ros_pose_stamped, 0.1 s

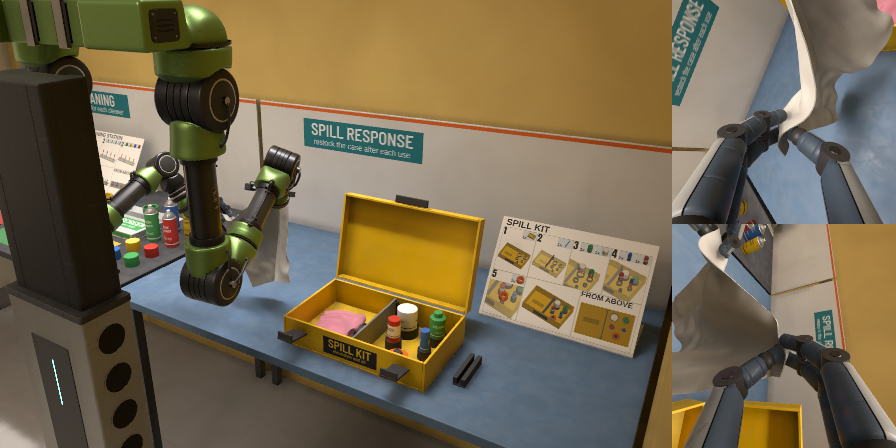R 504 -59 1198, 72 61 -32, 35 8 94, 0, tips 0 -6 145, 12 3 146, -12 3 147. L 473 112 1101, 77 -35 -54, -63 -31 -71, 0, tips 0 2 145, 12 -5 147, -12 -6 147. Base. Camera -726 -1048 1736, 78 50 -38, 54 -84 -1
right_pose: {position: {x: 0.5039, y: -0.0592, z: 1.1977}, orientation: {x: 0.401, y: 0.706, z: 0.549, w: 0.200}}
right_gripper: {position: 0.0000}
right_thumb: {thumb_x: 0.0000, thumb_y: -0.0056, thumb_z: 0.1448}
right_index: {index_x: 0.0115, index_y: 0.0033, index_z: 0.1460}
right_middle: {middle_x: -0.0115, middle_y: 0.0032, middle_z: 0.1473}
left_pose: {position: {x: 0.4734, y: 0.1121, z: 1.1013}, orientation: {x: -0.663, y: 0.573, z: -0.462, w: 0.138}}
left_gripper: {position: 0.0000}
left_thumb: {thumb_x: 0.0000, thumb_y: 0.0025, thumb_z: 0.1453}
left_index: {index_x: 0.0115, index_y: -0.0051, index_z: 0.1470}
left_middle: {middle_x: -0.0115, middle_y: -0.0057, middle_z: 0.1470}
base: {forward: 0.0000, left: 0.0000, turn_left: 0.000}

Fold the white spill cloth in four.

right_pose: {position: {x: 0.4825, y: -0.0670, z: 1.1796}, orientation: {x: 0.449, y: 0.693, z: 0.522, w: 0.215}}
right_thumb: {thumb_x: 0.0000, thumb_y: 0.0155, thumb_z: 0.1330}
right_index: {index_x: 0.0115, index_y: -0.0115, index_z: 0.1379}
right_middle: {middle_x: -0.0115, middle_y: -0.0150, middle_z: 0.1377}
left_pose: {position: {x: 0.4634, y: 0.1288, z: 1.1185}, orientation: {x: -0.650, y: 0.592, z: -0.424, w: 0.218}}
left_thumb: {thumb_x: 0.0000, thumb_y: -0.0201, thumb_z: 0.1317}
left_index: {index_x: 0.0115, index_y: 0.0129, index_z: 0.1374}
left_middle: {middle_x: -0.0115, middle_y: 0.0130, middle_z: 0.1374}
